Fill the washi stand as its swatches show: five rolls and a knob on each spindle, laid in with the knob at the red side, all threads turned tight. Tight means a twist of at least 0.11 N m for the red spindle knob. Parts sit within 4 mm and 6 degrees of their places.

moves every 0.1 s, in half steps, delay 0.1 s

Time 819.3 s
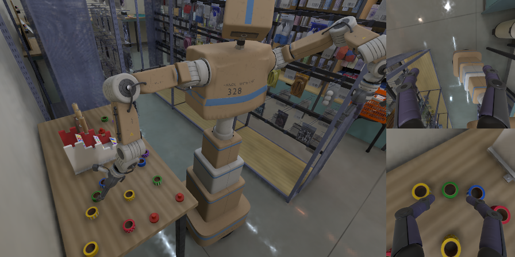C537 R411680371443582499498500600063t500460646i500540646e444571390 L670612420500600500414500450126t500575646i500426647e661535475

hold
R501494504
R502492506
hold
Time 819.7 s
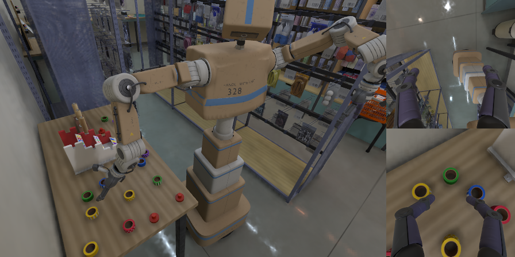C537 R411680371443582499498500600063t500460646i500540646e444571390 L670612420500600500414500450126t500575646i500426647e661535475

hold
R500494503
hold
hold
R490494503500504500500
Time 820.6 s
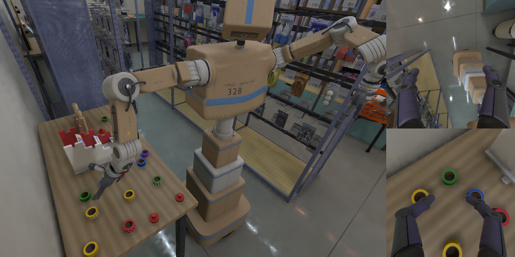C537 R406678371443582503504500600063t500460646i500540646e444570391 L670612420500600500414500450126t500575646i500426647e661535475

R432488500500526500500
R448494500500520500500
R467506501498512501500
R484508503
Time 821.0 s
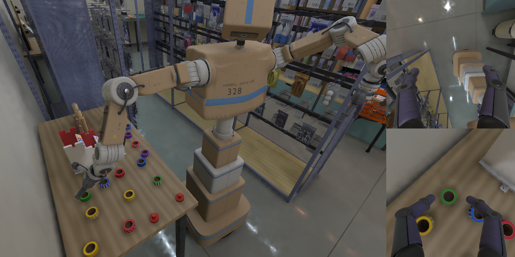C537 R393677370444582513522500598063t500460646i500540646e442575392 L670612420500600500414500450126t500575646i500426647e661535475

R494502505
R500496506500500500500e512500493
hold
hold
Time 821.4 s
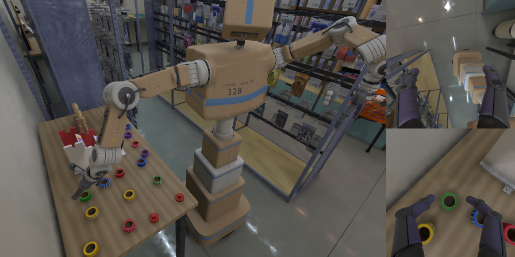C537 R391679371444582514524500597063t500460646i500540646e443577391 L670612420500600500414500450126t500575646i500426647e661535475

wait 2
Rt500502500i500498500
Rt500505500i500495500
hold
Rt500505500i500495500
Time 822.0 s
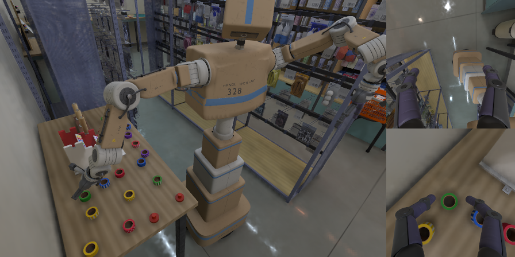C537 R391679371444582514524500597060t500462646i500538646e444577390 L670612420500600500414500450126t500575646i500426647e661535475

Rt500505500i500495500
Rt500505500i500495500
Rt500505500i500495500
Rt500504500i500495500
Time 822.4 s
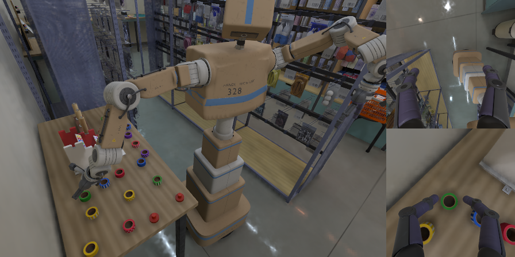C537 R391679371444582514524500597047t500468646i500532647e444577390 L670612420500600500414500450126t500575646i500426647e661535475

Rt500505500i500495500
Rt500504500i500495500
Rt500504500i500495500
Rt500504500i500495500
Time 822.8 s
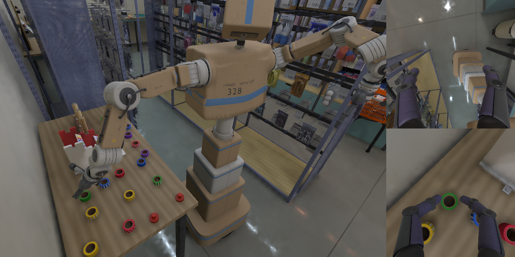C537 R391679371444582514524500597036t500474646i500526646e444577390 L670612420500600500414500450126t500575646i500426647e661535475

Rt500504500i500495500
Rt500504500i500495500
Rt500504500i500495500
Rt500504500i500495500
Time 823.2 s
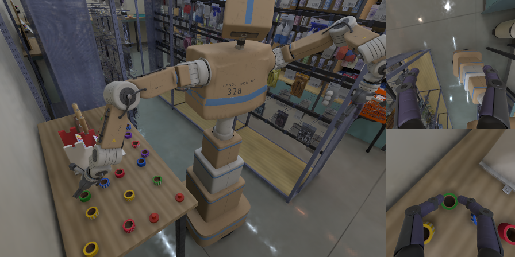C537 R391679371444582514524500597025t500479646i500521646e444577390 L670612420500600500414500450126t500575646i500426647e661535475

Rt500504500i500495500
Rt500504500i500495500
Rt500504500i500495500
Rt500504500i500495500
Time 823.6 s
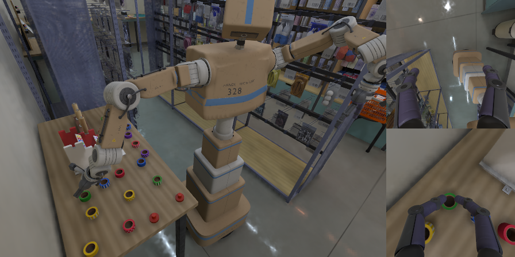C537 R391679371444582514524500597014t500484646i500515647e444577390 L670612420500600500414500450126t500575646i500426647e661535475

Rt500504500i500495500
Rt500504500i500495500
Rt500504500i500495500
Rt500502500i500498500
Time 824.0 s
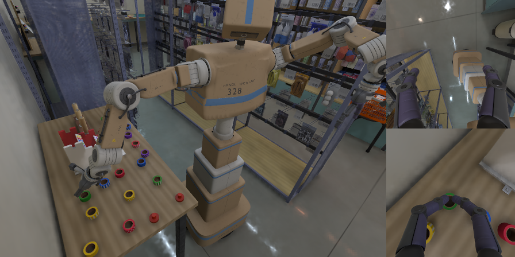C537 R391679371444582514524500597003t500489646i500509647e444577390 L670612420500600500414500450126t500575646i500426647e661535475

R500494503500496500500t500486500i500515500
R500492503500488500500t500474500i500528500
R501490504500480500500t500472500i500530500
R503490503499470498500
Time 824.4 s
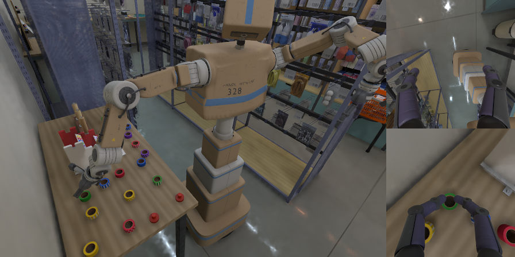C537 R390679370444582512520500598026t500477646i500519647e443576391 L670612420500600500414500450126t500575646i500426647e661535475

R503490503499470498500
R501490504498476501500
R501492504498486501500
R501494504500494500500
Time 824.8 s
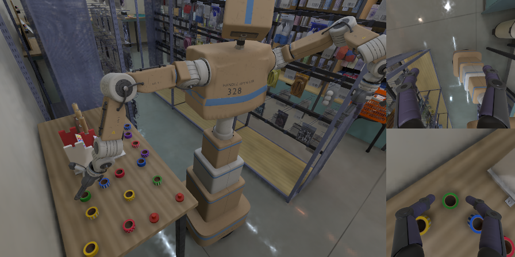C537 R391678370443582500501500600063t500460646i500539647e441571393 L670612421500600500414500449126t500575646i500426647e661535475

R501496504
hold
hold
L501500504
R501494504e502500499 L501506504e498510494
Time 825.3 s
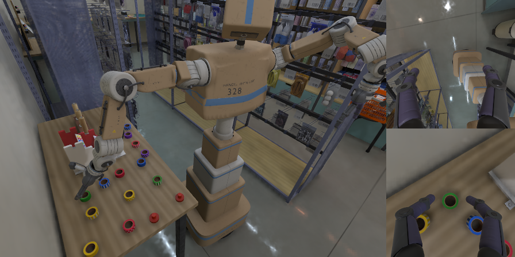C537 R391677370443582499498500600063t500460646i500539647e442570393 L670612420500600500414500450126t500575646i500426647e661535475

Re507500496 L501514504e498520494
Re510500494 L501520504e498528494
Re513500494 L500526503e499532493
Re513502494 L500532503e499538493
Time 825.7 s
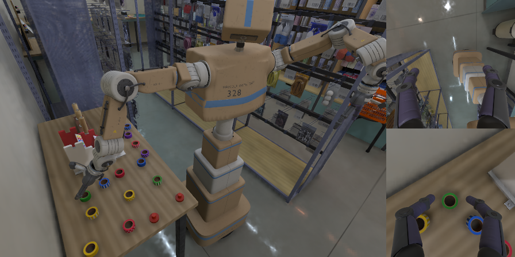C537 R391677370443582499498500600063t500460646i500539647e443569393 L670615421500600500414500450126t500575646i500426647e661538475

R500494503e515502496 L500534503e500540494
Re514504498 L501536504e500542494
Re514504498 L501538504e500544494
Re516506500 L500540506e500546494
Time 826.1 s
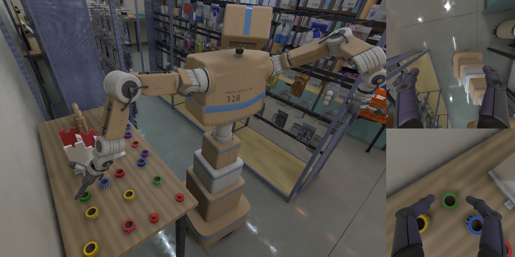C537 R391677370443582499498500600063t500460646i500539647e446569392 L670622420500600500414500449126t500575646i500426647e662546475

Re516508500 L500538503e500546494
Re514508501 L500534503e499542493
R501496502e511508501 L501528504e500536494
R500498503e508508501 L501524504e500530494
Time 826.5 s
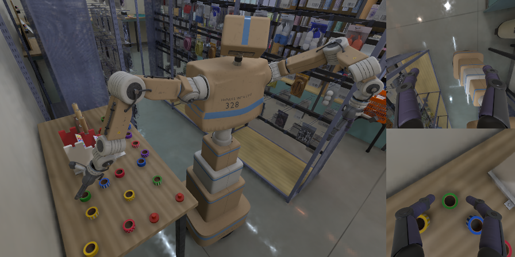C537 R391677370443582499498500600063t500460646i500539647e449570392 L670631420500600500414500449126t500575646i500426647e662555475

R500498503e506508500 L500518503e500522494
Re503506500 L500510503e499516493
Le499510496
hold
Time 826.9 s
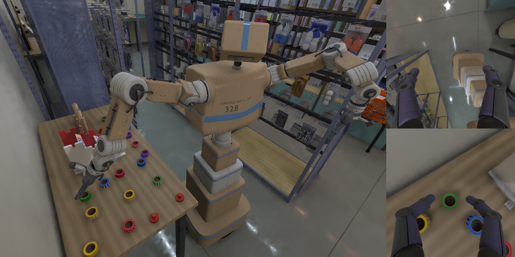C537 R391677370443582499498500600063t500460646i500539647e450571393 L670635420500600500414500450126t500575646i500426647e663560474

hold
hold
R502496499 B501500499
R503496495500498500500 B502501496
R505498490500496500500 B504502492
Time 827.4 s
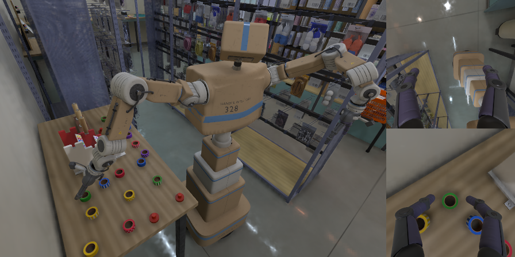C537 R391677370443582499498500600063t500460646i500539647e450571393 L670635420500600500414500450126t500575646i500426647e663561474

R507496486500494500500 L501500504 B507503488
R510496481498494501500 B509504485
R512496474498494501500 B510504482
R512498474500492500500 B511505480
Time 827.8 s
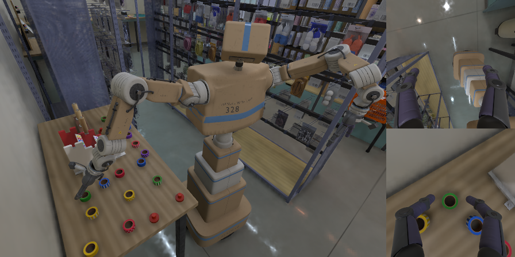C537 R391677370443582499498500600063t500460646i500539647e450572394 L670635415500600500412500452126t500575646i500426647e665561469

R511498473499492498500 B512505479
R514496473499492498500 B513505478
R512496471500492500500 B513505478
R512496471500490500500 B512505479
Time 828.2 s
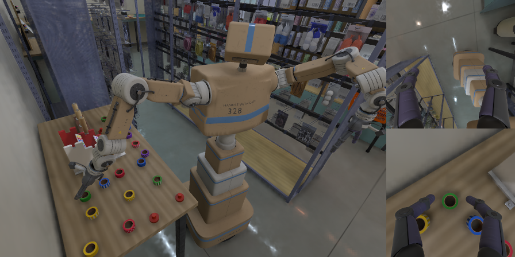C537 R391677370443582499499500600063t500460646i500539647e450573395 L670635405500600500409500458126t500575646i500426647e668561459

R512496477500492500500 B511505480
R510496478498494501500 B510504482
R509496482498494501500 B508504485
R507498486500494500500 B507503488
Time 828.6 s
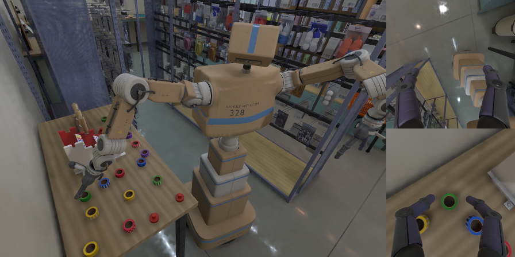C537 R390677371443582499499500600063t500460646i500539647e450573397 L670635395500600500407500463126t500575646i500426647e671561449

R506496492 B505502492
R503496497 B502501496
hold
hold
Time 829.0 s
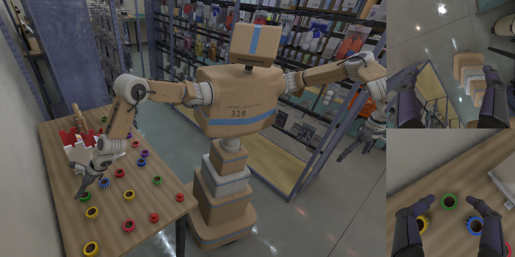C537 R390677371443582499499500600063t500460646i500539647e451574397 L669635390500600500406500466126t500575646i500426647e672561445

hold
hold
R501498502
R504504499
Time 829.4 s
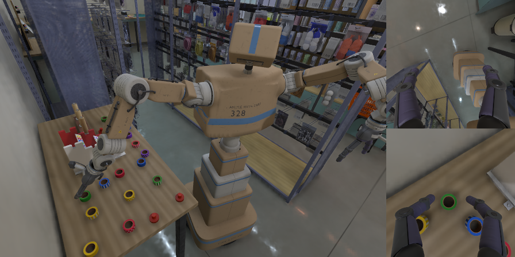C537 R390677371443582499499500600063t500460646i500539647e451574397 L669635390500600500406500466126t500575646i500426647e672561445

R506510498500498500500
R504508499
hold
hold
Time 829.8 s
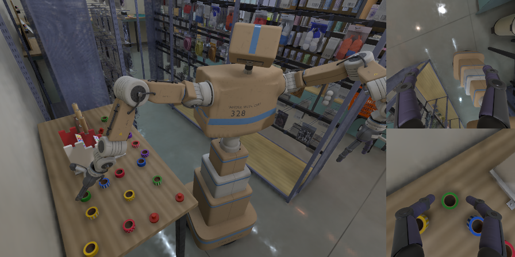C537 R391680370443582499498500600063t500460646i500539647e450576396 L669635390500600500406500466126t500575646i500426647e672561445

hold
R503508500t500505500i500495500
R503522500
R501534502t500505500i500495500
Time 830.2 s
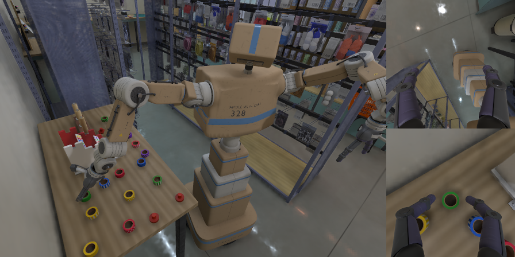C537 R391681370443582499498500600059t500462646i500537647e450576396 L669635391500600500406500466126t500575646i500426647e672561445

R503540503t500505500i500495500
R503532503t500505500i500495500
R501518504t500505500i500495500
Rt500505500i500494500
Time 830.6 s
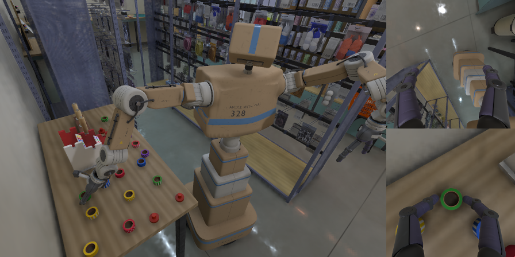C537 R391689370443582499498500600047t500469646i500532647e449583395 L669635390500600500406500466126t500575646i500426647e672561445

Rt500505500i500494500
R501496502t500502500i500498500
Rt500504499i500494498
R501494504t500508497i500487496
R498478507t500511497i500482495
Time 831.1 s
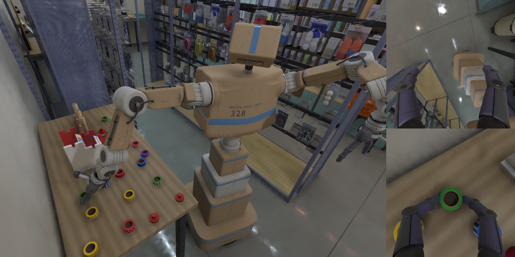C537 R391690370443582499498500600041t500472646i500529647e448584395 L669635390500600500406500466126t500575646i500426647e672561445

R493456511498502501500t500511497i500484495
R481432524498504501500t500511497i500483495
R470414539500506500500
R463408549500508500500t500512497i500484496
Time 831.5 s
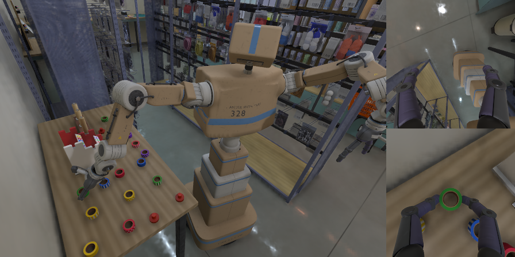C537 R389682372442582499499500600038t500472646i500527646e449577397 L669635390500600500406500466126t500575646i500426647e672561445

R459404553500508500500
R458406556500510500500
R460404558501510502500
R461404559501510502500
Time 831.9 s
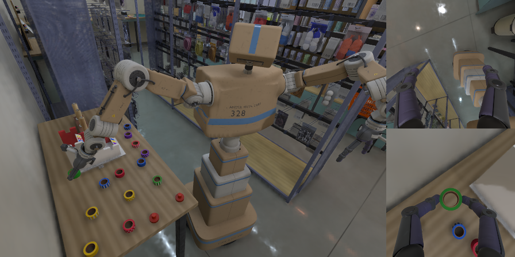C537 R381663382443582502505501600038t500473646i500527646e450564406 L669635391500600500406500466126t500575646i500426647e672561445

R461410559500510500500
R456424571500512500500
R452442582501512502500
R450466592501514502500
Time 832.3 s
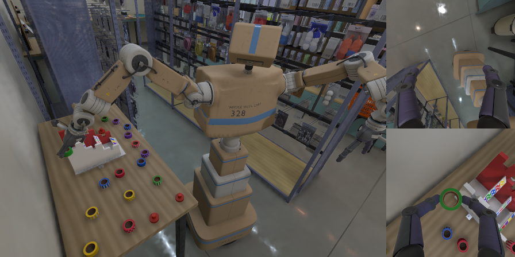C537 R372645396443582506513501599038t500473646i500527646e452554415 L669635390500600500406500466126t500575646i500426647e672561445

R452486598500516500500
R455496601500516500500
R457496604501514502500
R461496609501516502500
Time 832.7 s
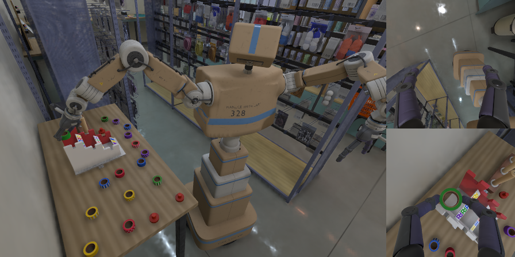C537 R362641416444582512523501597038t500473646i500527646e448554423 L669635390500600500406500466126t500575646i500426647e672561445

R467496606500516500500
R471498611500516500500
R475504610501514502500
R478512613501516502500
